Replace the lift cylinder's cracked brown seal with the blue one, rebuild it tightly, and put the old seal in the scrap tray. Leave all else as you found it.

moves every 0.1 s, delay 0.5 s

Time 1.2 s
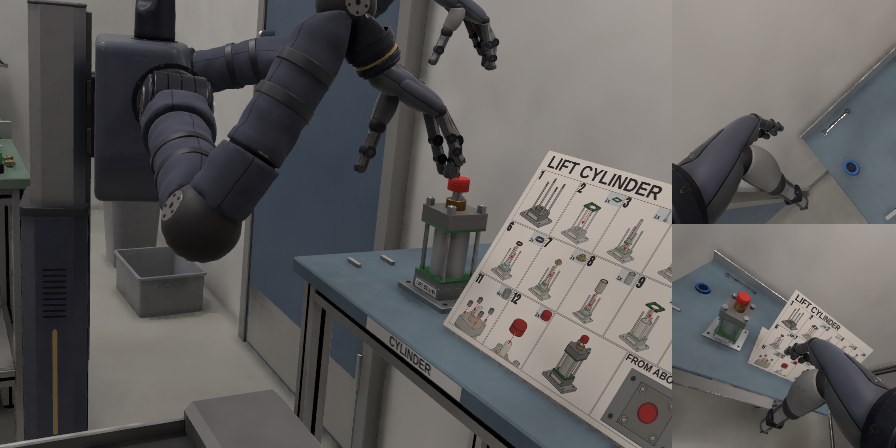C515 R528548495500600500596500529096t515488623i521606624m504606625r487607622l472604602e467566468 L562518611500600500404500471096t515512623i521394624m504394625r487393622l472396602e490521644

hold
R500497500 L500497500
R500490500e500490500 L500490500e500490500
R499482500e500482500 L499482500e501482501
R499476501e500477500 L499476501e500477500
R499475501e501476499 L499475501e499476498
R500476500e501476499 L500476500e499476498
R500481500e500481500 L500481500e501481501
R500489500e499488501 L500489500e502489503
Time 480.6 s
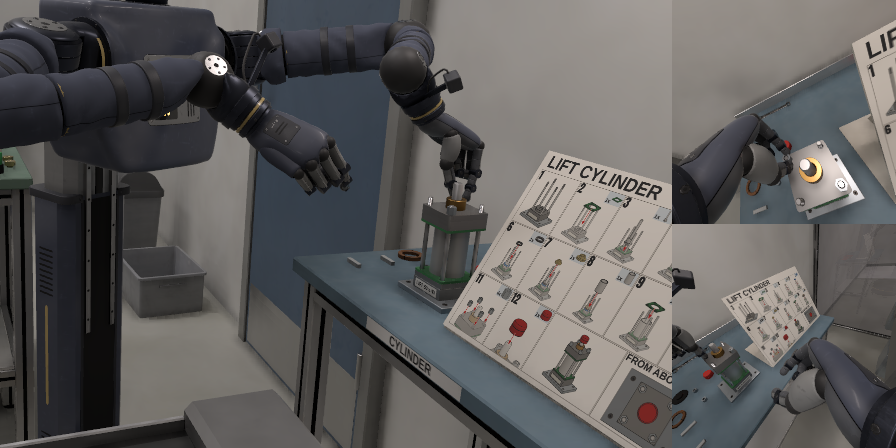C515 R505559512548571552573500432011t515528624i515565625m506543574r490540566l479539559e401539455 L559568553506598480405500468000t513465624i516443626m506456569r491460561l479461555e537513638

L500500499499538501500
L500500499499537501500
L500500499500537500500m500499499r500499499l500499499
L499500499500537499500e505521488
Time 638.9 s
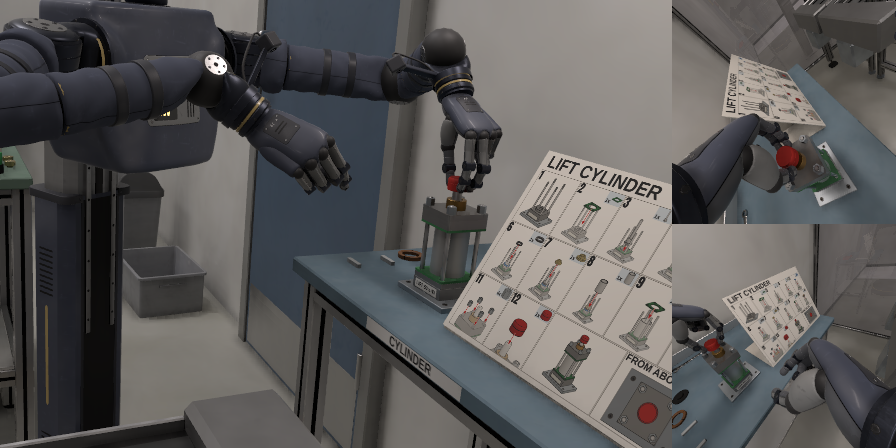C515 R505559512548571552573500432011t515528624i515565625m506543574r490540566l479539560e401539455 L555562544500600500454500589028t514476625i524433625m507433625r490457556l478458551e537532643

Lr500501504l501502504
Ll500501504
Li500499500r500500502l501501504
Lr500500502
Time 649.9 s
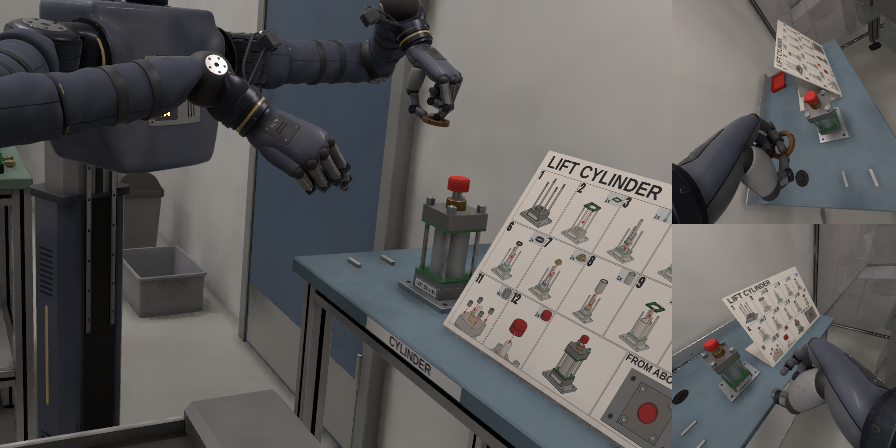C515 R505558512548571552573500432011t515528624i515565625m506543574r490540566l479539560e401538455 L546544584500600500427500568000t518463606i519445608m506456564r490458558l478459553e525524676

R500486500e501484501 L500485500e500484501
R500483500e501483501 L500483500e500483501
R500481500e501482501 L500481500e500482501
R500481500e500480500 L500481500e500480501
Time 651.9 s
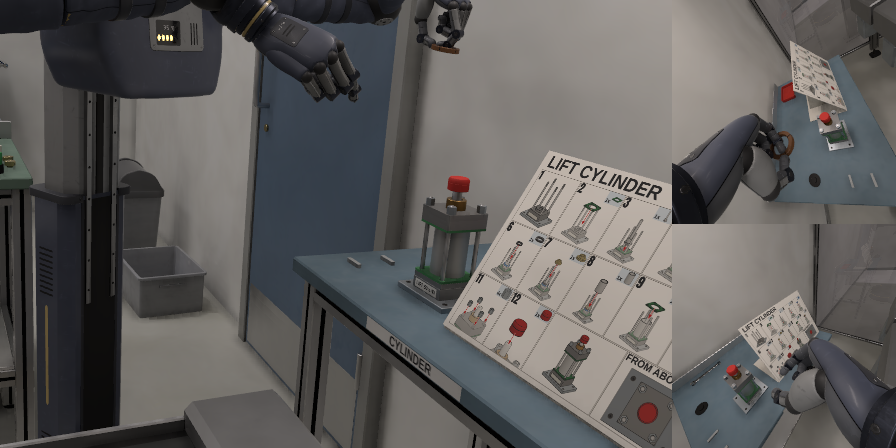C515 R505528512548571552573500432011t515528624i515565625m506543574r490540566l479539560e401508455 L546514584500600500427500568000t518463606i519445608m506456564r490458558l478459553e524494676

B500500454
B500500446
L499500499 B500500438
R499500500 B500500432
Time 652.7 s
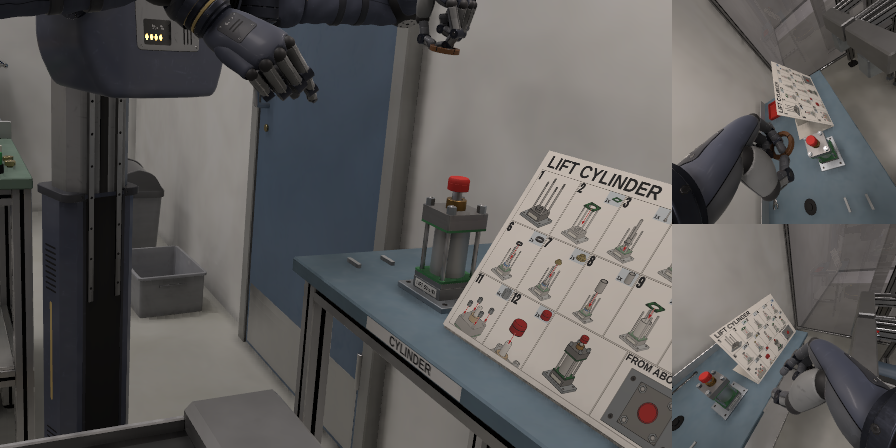C515 R490528497556571543561500420011t515528624i515565625m506543574r490540566l479539560e380508458 L542514561500600500440500580000t518464606i519445608m506456564r490458558l478459553e536494658

B500500422
B500500425
B500500429
B500500434
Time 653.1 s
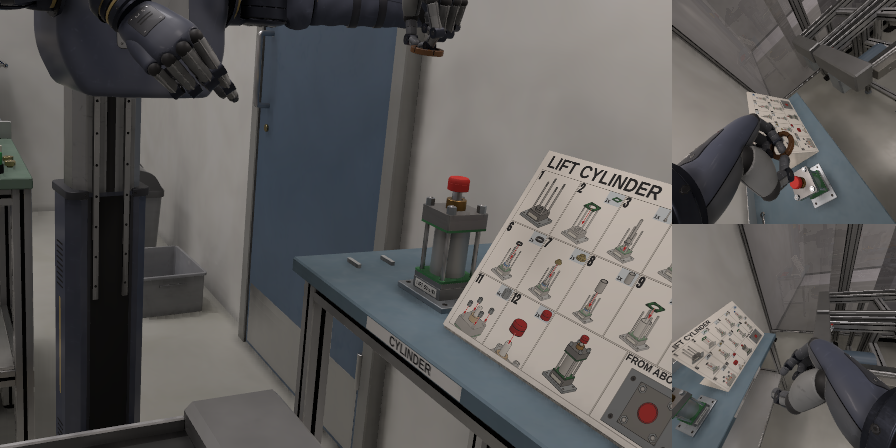C515 R466528481565571529540500409011t515528624i515565625m506543574r490540566l479539560e351508468 L531514532500600500459500591000t518464606i519445608m506456564r490458558l478459553e547494629

B500500441
B500500450
L501500501 B500500459
B500500468
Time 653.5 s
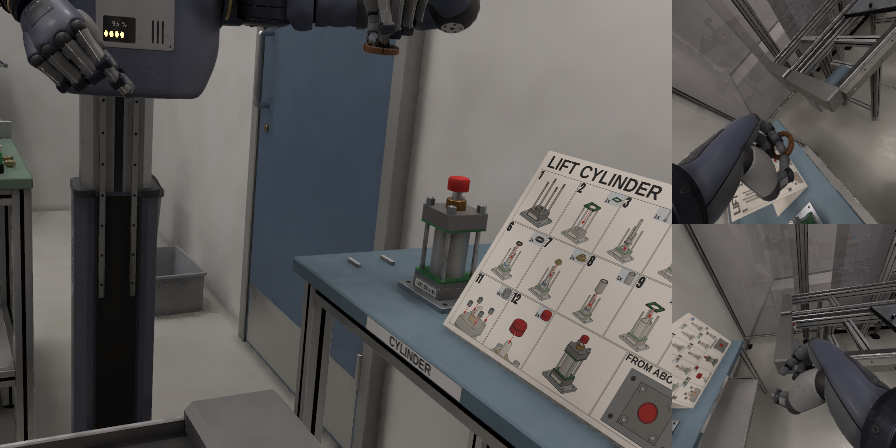C515 R438528472570571513518500402011t515528624i515565625m506543574r490540566l479539560e323508485 L514514505500600500481500598000t518464606i519445608m506456564r490458558l478459553e552494596

R502499501 B500500479
L501500501 B500500490
R502500500500499500500 L502500501 B503500500
B510500508
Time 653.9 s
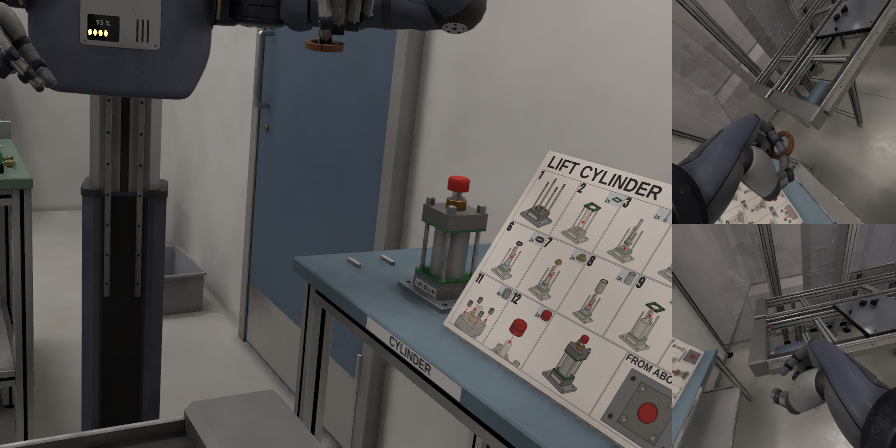C515 R415528469571571500500500400011t515528624i515565625m506543574r490540566l479539560e303508506 L496514488500600500500500600000t518464606i519445608m506456564r490458558l478459553e549494566

B520500515
B530500522
R501502495 L501502495 B540501528
B548501534
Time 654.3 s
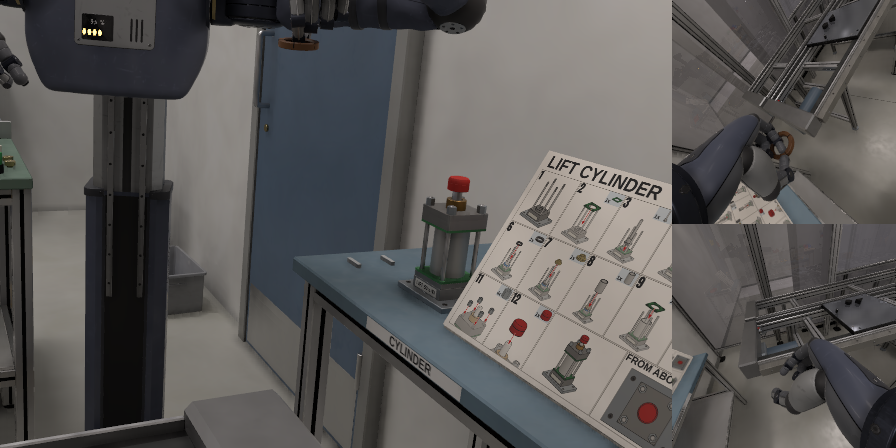C515 R411528469571571497496500400011t515528624i515565625m506543574r490540566l479539560e299508510 L491514484500600500504500600000t518464606i519445608m506456564r490458558l478459553e548494561

B554502537
L502501500 B559502541
B563503543
B566503545
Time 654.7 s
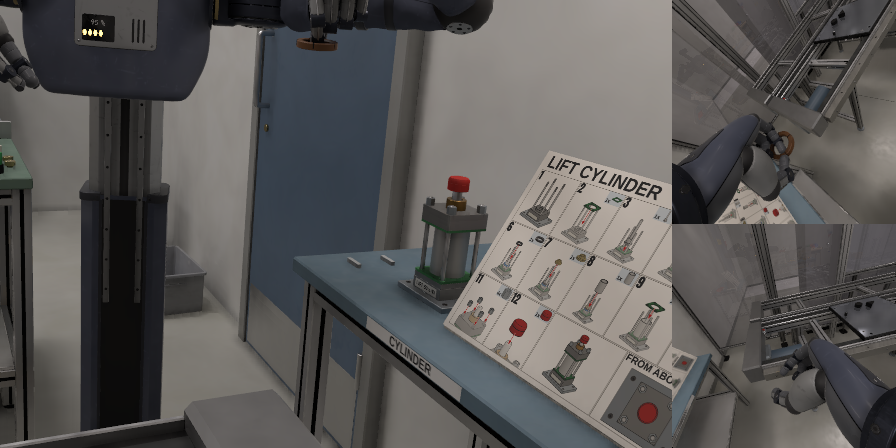C515 R420528457571570502503500400011t515528624i515565625m506543574r490540566l479539560e307508491 L500513478500600500498500600000t518464606i519445608m506456564r490458558l478459553e552494557

R502500499 B568503545
B568503545
B566503544
B563503542
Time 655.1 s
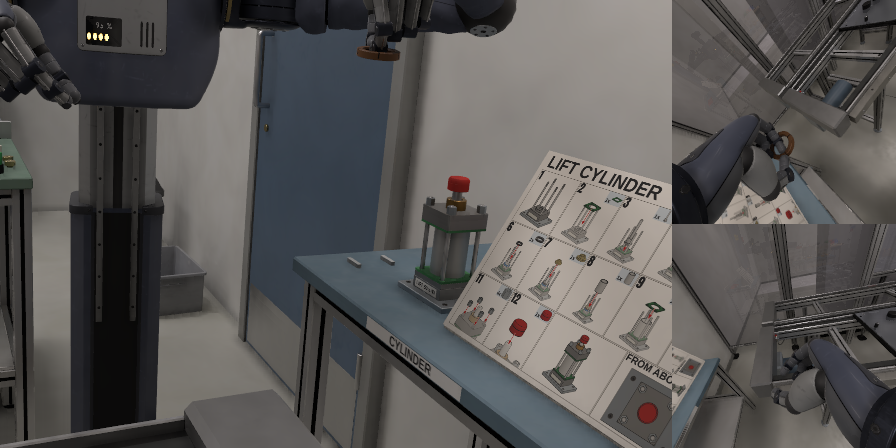C515 R442528434570570511515500401011t515528624i515565625m506543574r490540566l479539560e325508454 L519514465500600500485500599000t518464606i519445608m506456564r490458558l478459553e560494550

B559502539
R499499502 B553502535
B545501530
B537501525
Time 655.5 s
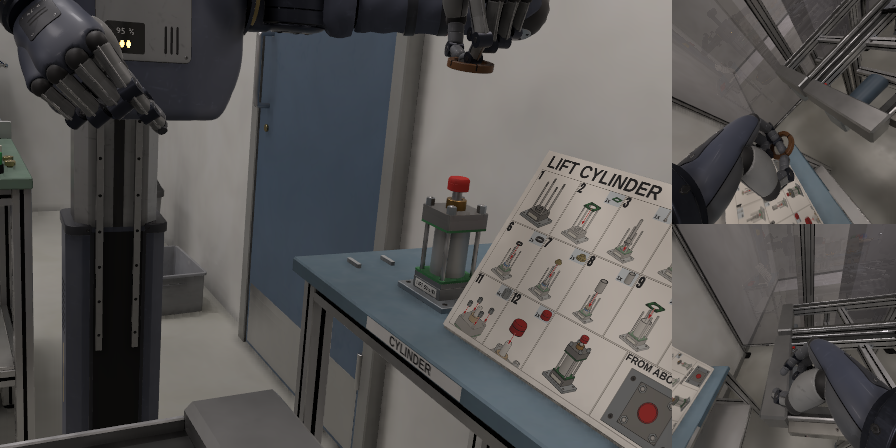C515 R470528410568571520529500404011t515528624i515565625m506543574r490540566l479539560e351508414 L542514452500600500472499596000t518464606i519445608m506456564r490458558l478459553e570494542

L498498502 B529501519
B519501513
R497499502 B509500505
L497498502
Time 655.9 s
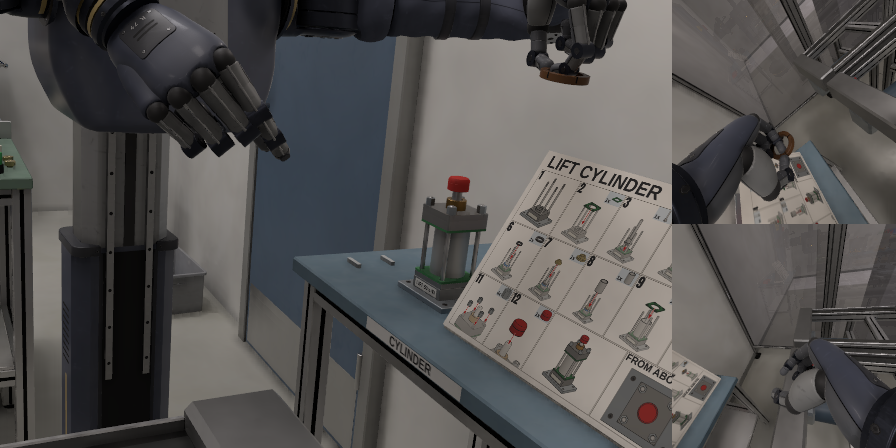C515 R495528395565571528539500408011t515528624i515565625m506543574r490540566l479539560e376508386 L561514444500600501461499592000t518464606i519445608m506456564r490458558l478459553e580494537

hold
hold
hold
hold
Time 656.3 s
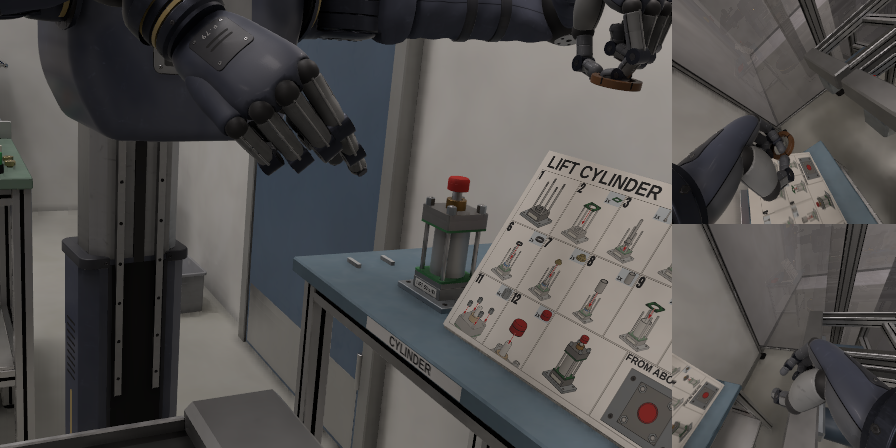C515 R505528390564571530543500410011t515528624i515565625m506543574r490540566l479539560e386508376 L569514441499600501458499591000t518464606i519445608m506456564r490458558l478459553e583494535

L513504505500498500500
L524507512500497500500
L535510519500495500500
L543513522500494500500
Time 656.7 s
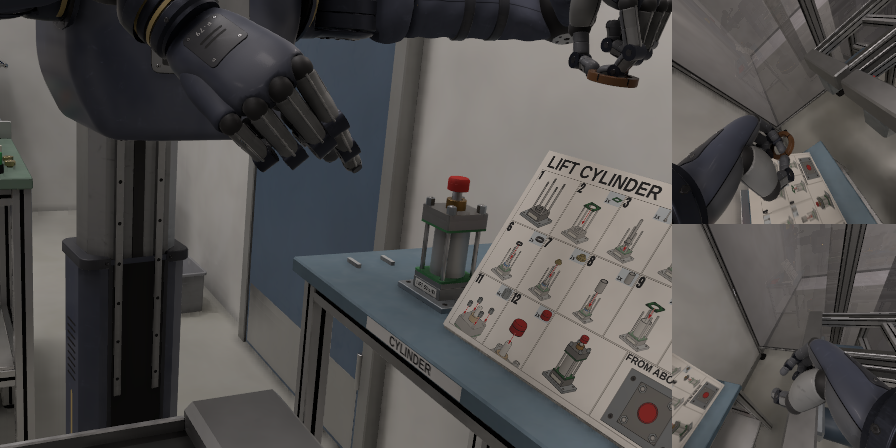C515 R503528390564571530543500409011t515528624i515565625m506543574r490540566l479539560e385508376 L568513442500600500458500591000t518464606i519445608m506456564r490458558l478459553e583494535

L547514522500494500500
L547514521500494500500t500497500i501504497
L546514521500494500500
L545514522500493499500
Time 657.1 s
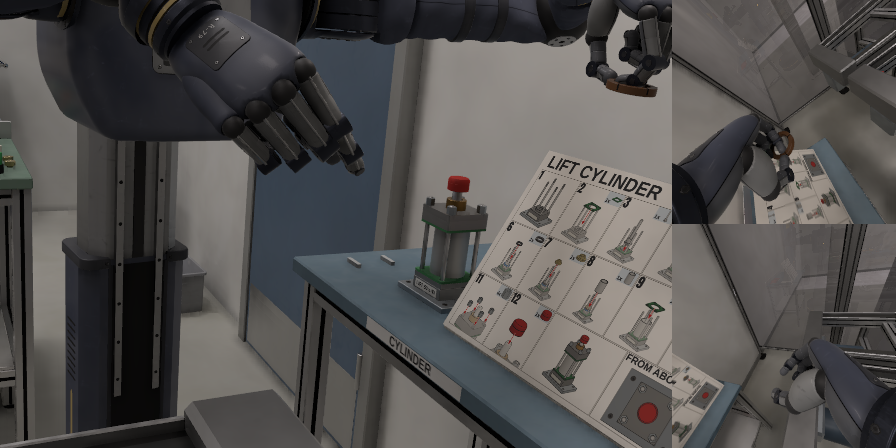C515 R503528390564570530543500410011t515528624i515565625m506543574r490540566l479539560e385508376 L577516446500600500454500589000t518464606i519445608m506456564r490458558l478459553e581495542

L545514522500493499500
L546514522500494500500
L547514522500494500500
L547514522500493499500
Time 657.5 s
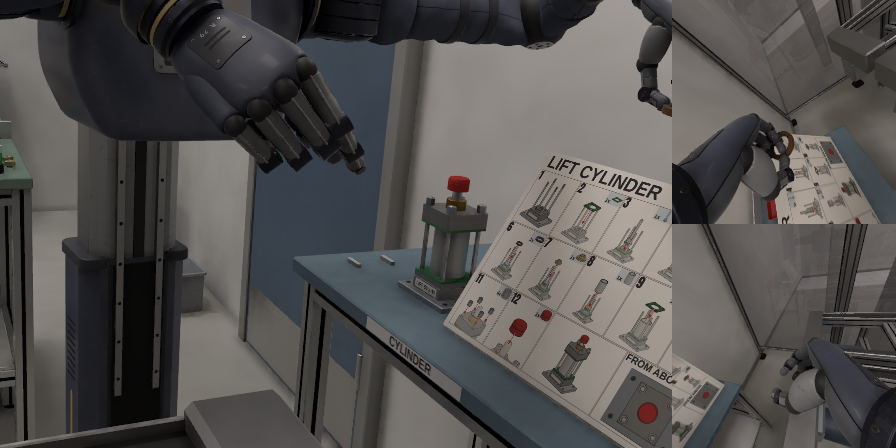C515 R504528390564571530543500410011t515528624i515565625m506543574r490540566l479539560e385508376 L595522455499600500447499585000t518464606i519445608m506456564r490458558l478459553e578497552

L546514522500493499500
L546514522500494499500
L546514522499494499500
L545516521500494499500
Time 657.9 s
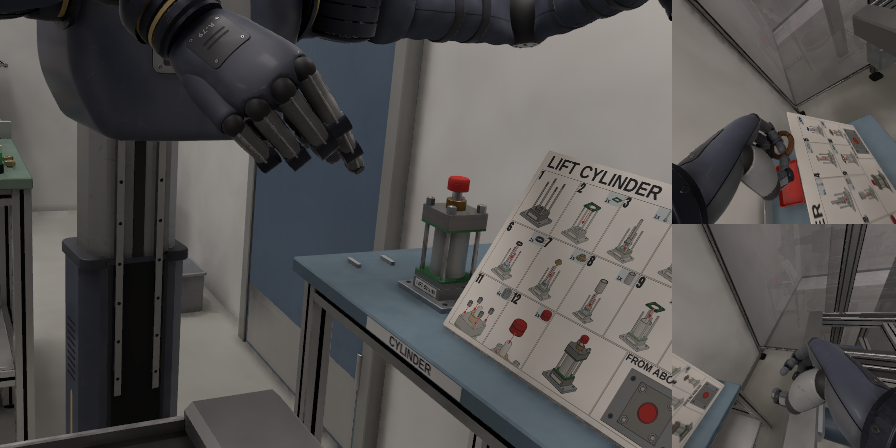C515 R504528390564571530543500410011t515528624i515565625m506543574r490540566l479539560e385508376 L615528466499600500439499579000t518464607i519446607m506456564r490458558l478459553e575497558

L539524518500494500500
L531534514500495500500
L518544508
L507550504
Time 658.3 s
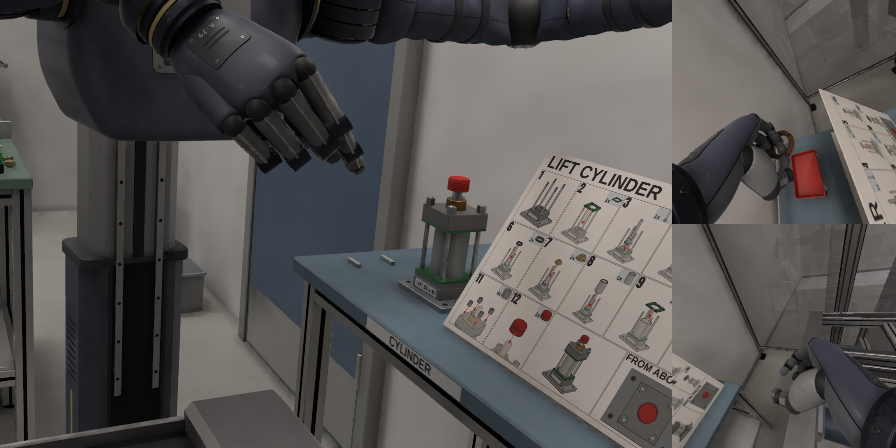C515 R504528390564571530543500410011t515528624i515565625m506543574r490540566l479539560e385508376 L638535477500600500431500572000t518464607i519446607m506456564r490458558l478459553e574498559

L501553501
L499553500e503505495
L499553499
L500550499
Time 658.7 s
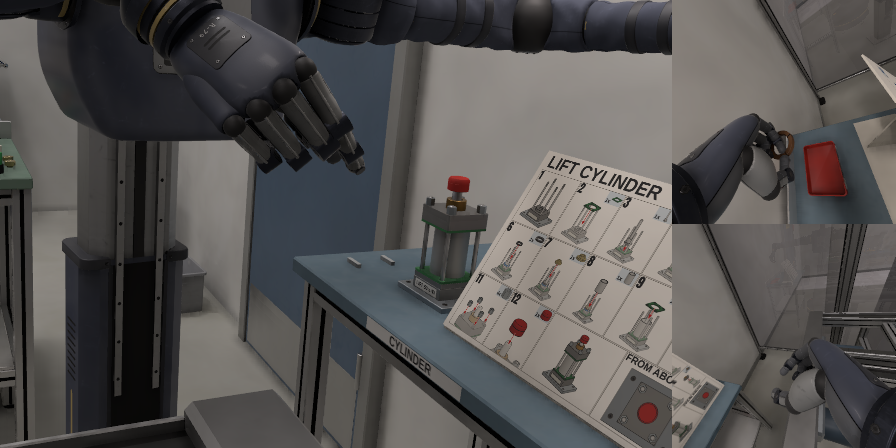C515 R504528390564571530543500410011t515528624i515565625m506543574r490540566l479539560e385508376 L651549484499600500426499567000t518464607i519446607m506456564r490458558l478459553e576500556

L499545500
L500534501
L499522501
L499511500
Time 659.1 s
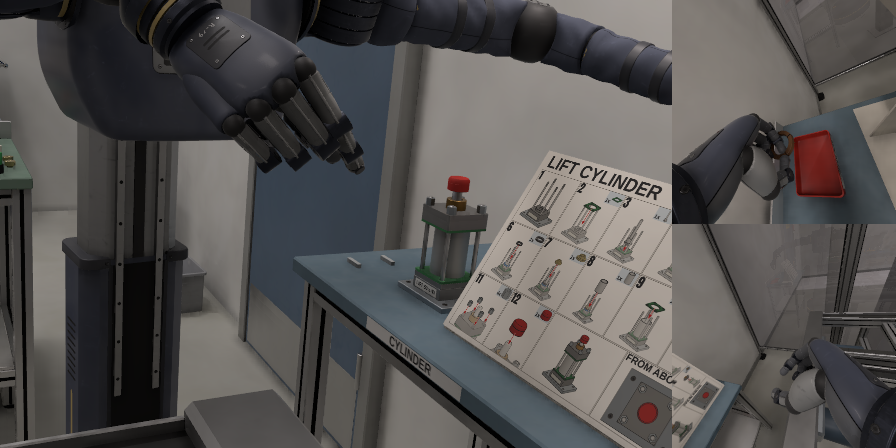C515 R504528390564571530543500410011t515528624i515565625m506543574r490540566l479539560e385508376 L651570485499600500426499567000t518464607i519446607m506456564r490458558l478459553e577502554

L500503500
L500501500
L500500499
hold
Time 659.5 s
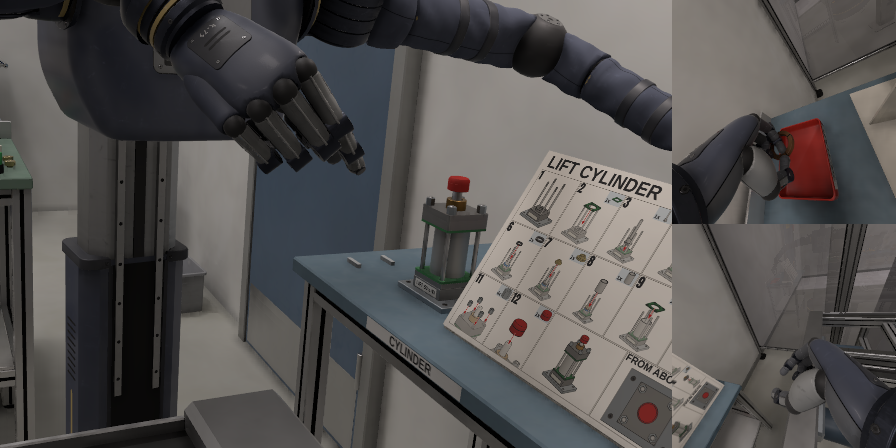C515 R504528390564571530543500410011t515528624i515565625m506543574r490540566l479539560e385508376 L651588484499600500426499567000t518464607i519446607m506456564r490458558l478459553e579508548

hold
R499500500 Lt500496498i500504498
hold
hold
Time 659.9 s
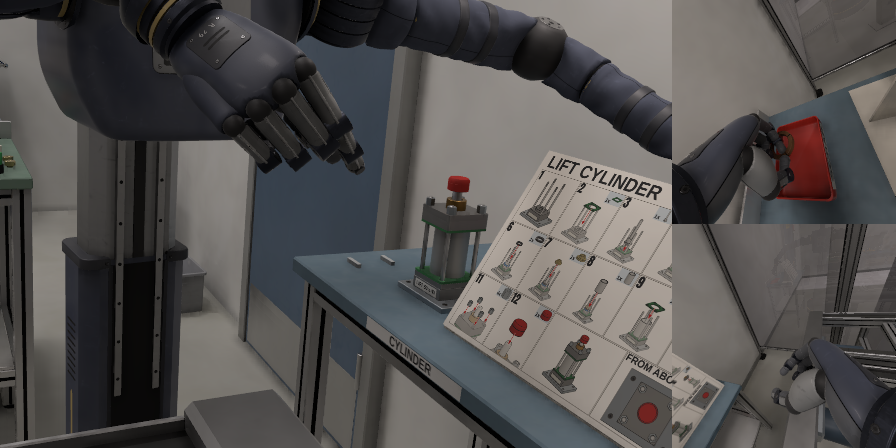C515 R504528390564571530543500410011t515528624i515565625m506543574r490540566l479539560e385508376 L651589484500600500426500567000t518464607i519445607m506456564r490458558l478459553e579508548

L500506499
L500513497
R501500500 L500520496
L502522496
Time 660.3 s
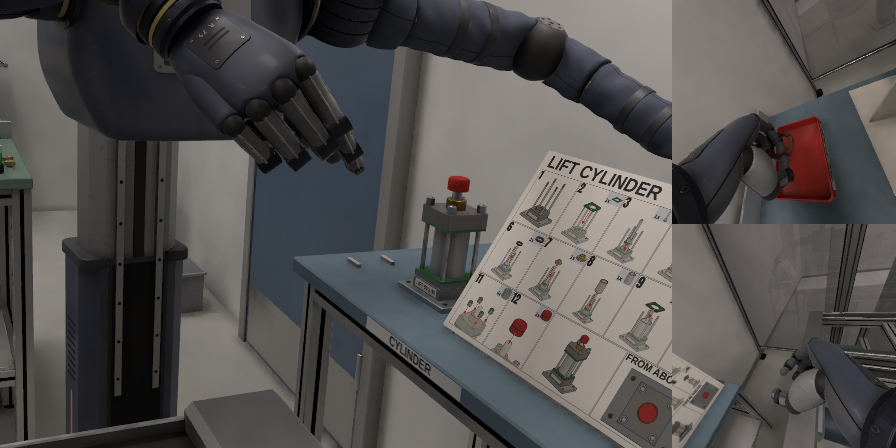C515 R503528390564571530543500410011t515528624i515565625m506543574r490540566l479539560e385508376 L651589484500600500426500567000t518463607i519445608m506456564r490458558l478459553e579508548

L501523496
L500521498
L500519500
L500517500
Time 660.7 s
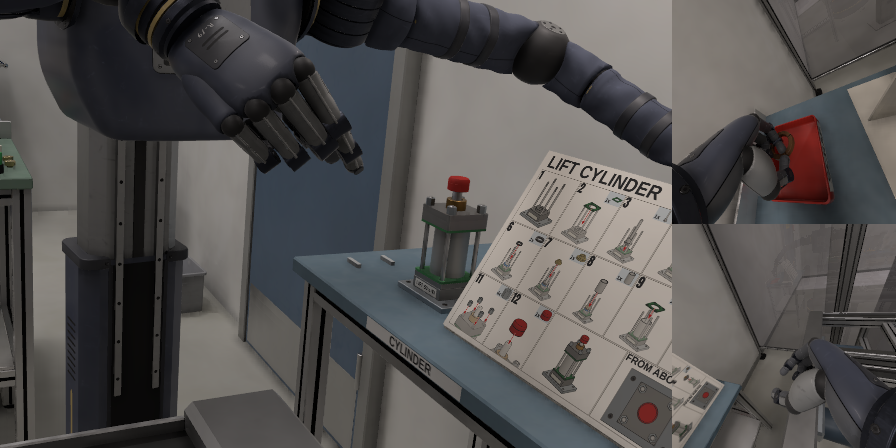C515 R504528390564571530543500410011t515528624i515565625m506543574r490540566l479539560e385508376 L651594483500600500426500567000t517463606i519445608m506456564r490458558l478459553e579511545

L500514500
L500510500
L500506500
L500504500
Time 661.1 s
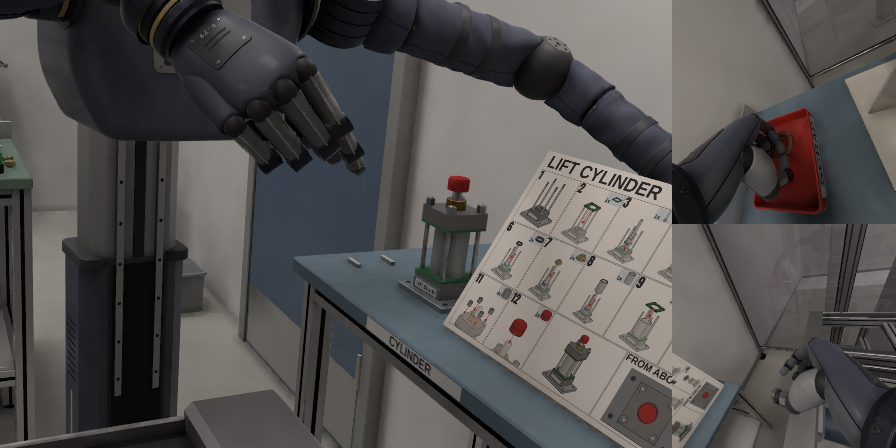C515 R504528390564571530543500410011t515528624i515565625m506543574r490540566l479539560e385508376 L652604482499600500426499567000t517463606i519445608m506456564r490458558l478459553e580516541

hold
hold
hold
hold
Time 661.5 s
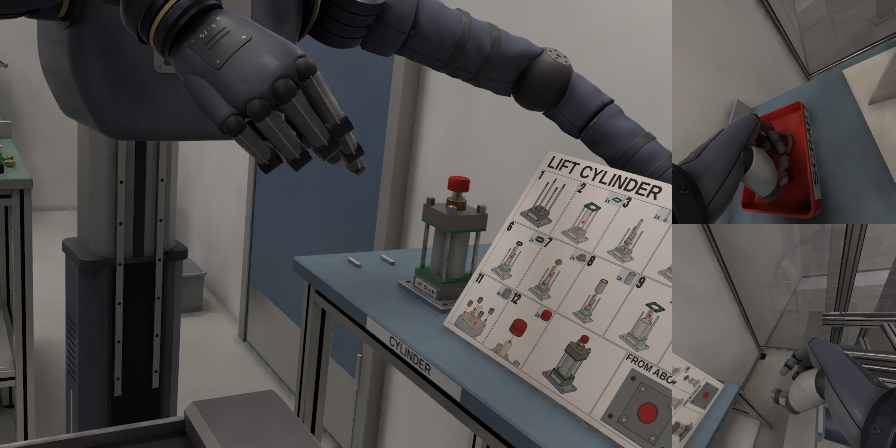C515 R504528390564571530543500410011t515528624i515565625m506543574r490540566l479539560e385508376 L652608482499600500426500567000t517463606i519445608m506456564r490458558l478459553e580519539

hold
L500499499
hold
hold
hold
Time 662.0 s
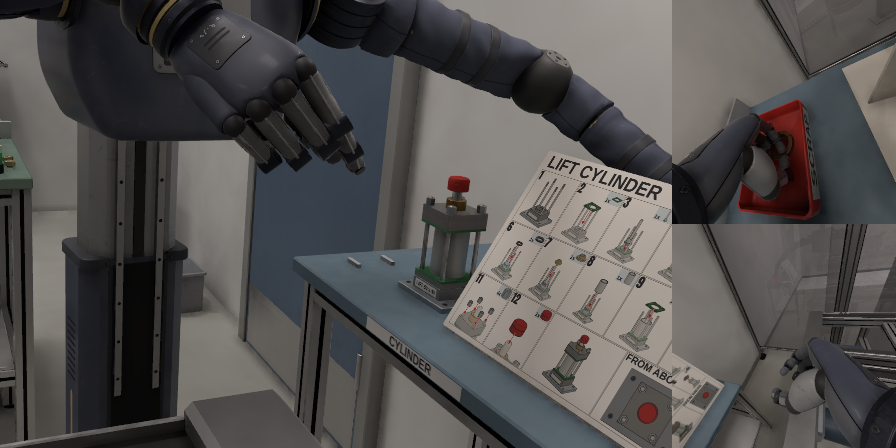C515 R504528390564571530543500410011t515528624i515565625m506543574r490540566l479539560e385508376 L652609482500600500426500567000t517463606i519445608m506456564r490458558l478459553e579520538

Lt500498499i500502499
Lt500499500i500501500
Lt500502500i500498500
Lt500503500i500497500
Lt500505501i499496499
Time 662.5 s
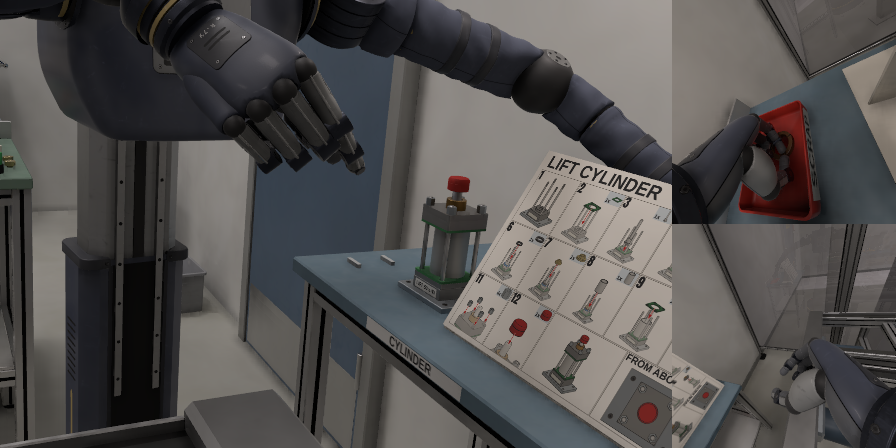C515 R504528390564571530543500410011t515528624i515565625m506543574r490540566l479539560e385508376 L652609482500600500426500567000t517463606i519445608m506456564r490458558l478459553e579520538

Lt500506500i499493500m500501503r500500502l500500502
Lt500503500m500501506r500501504l500500503
Lm500500506
Lm500500506r500500504
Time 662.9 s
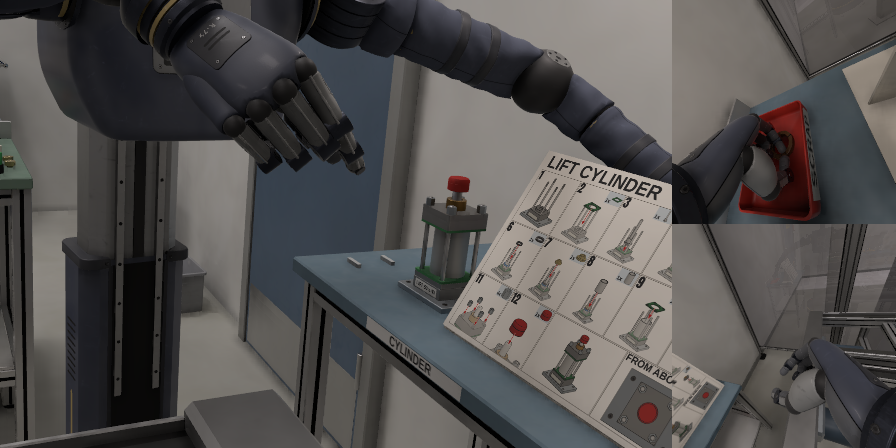C515 R504528390564571530543500410011t515528624i515565625m506543574r490540566l479539560e385508376 L652609482500600500426500567000t517465607i519443608m506456564r490458558l478459553e579520538

Lm500500504r500499503l501502503
Lr500500502l501502503
Lm500500502r500500502l501501503
L500496500l500500502
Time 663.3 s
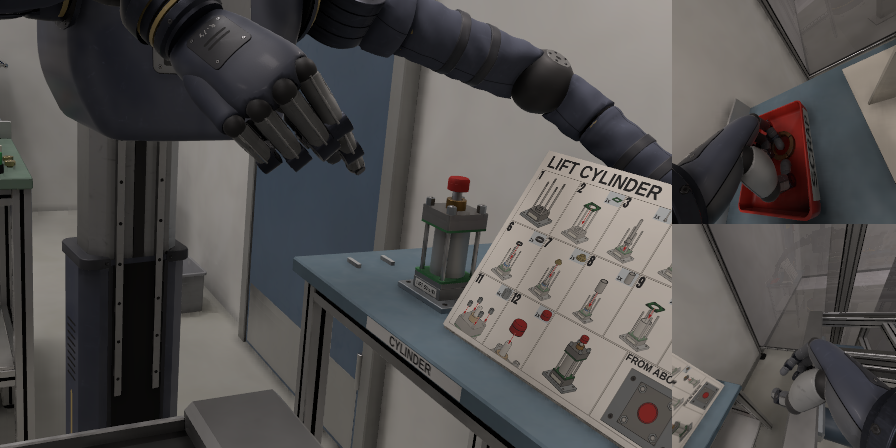C515 R504528390564571530543500410011t515528624i515565625m506543574r490540566l479539560e385508376 L652609482500600500426500567008t517469607i518437608m506457569r490459561l478459555e579520538

L500489500r500500501
L500483500r500501501
L499481501
L499477501e502482508
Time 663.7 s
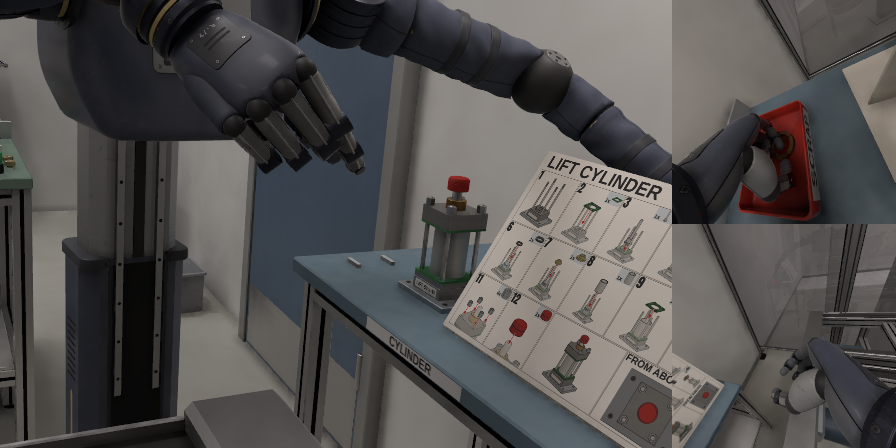C515 R504528390564571530543500410011t515528624i515565625m506543574r490540566l479539560e385508376 L652609482500600500426500567008t517469607i518436608m506457573r490459564l479461558e579520538

L500471500e501481510
L501461500
L501452501
L502446501
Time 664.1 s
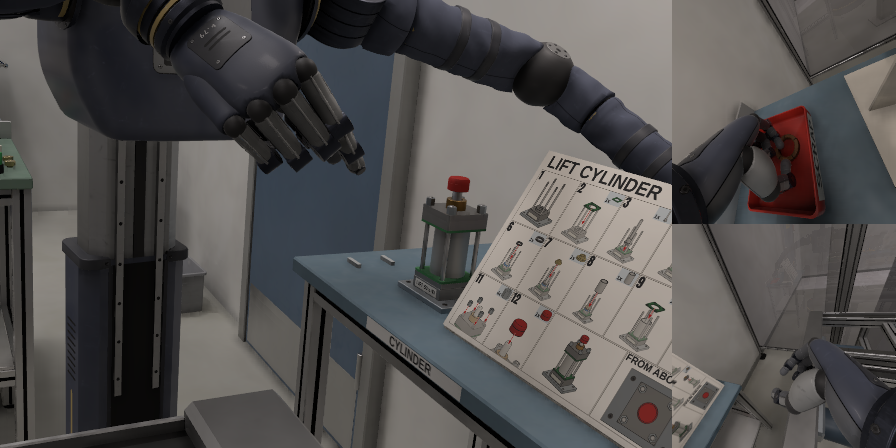C515 R504528390564571530543500410011t515528624i515565625m506543574r490540566l479539560e385508376 L652604482500600500426500567008t517469607i518436608m506457574r490459566l478461559e580517540

L502445501500500500500
L502446501
L502446501
L502446500
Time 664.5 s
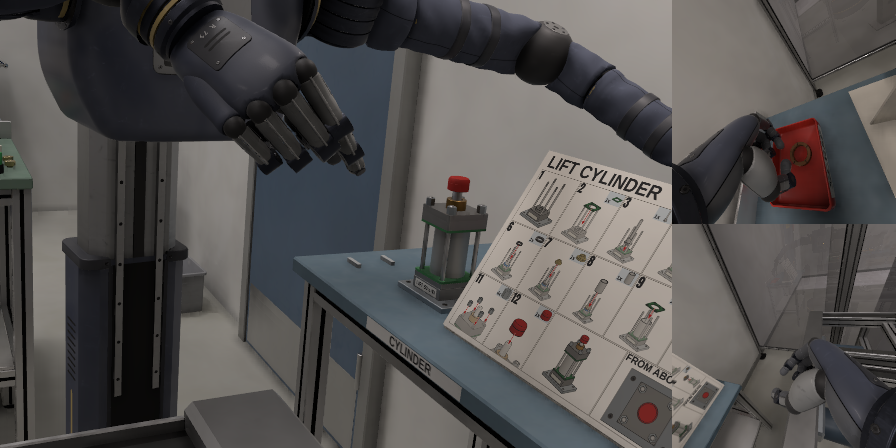C515 R504528390564571530543500410011t515528624i515565625m506543574r490540566l479539560e385508376 L652586482500600500426500567008t517469607i518436608m506457574r490460566l478461560e579508547

L502446501
L501451500
L501459500
L501471500
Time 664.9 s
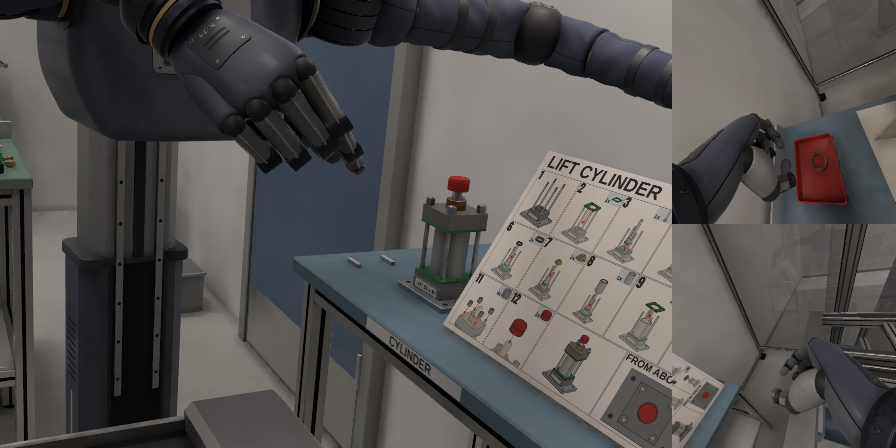C515 R504528390564571530543500410011t515528624i515565625m506543574r490540566l479539560e385508376 L653562483500600500426500567008t517469607i518436608m506457574r490460566l478461560e578502552

L501483500
L501493500
hold
R499500500 L500499499
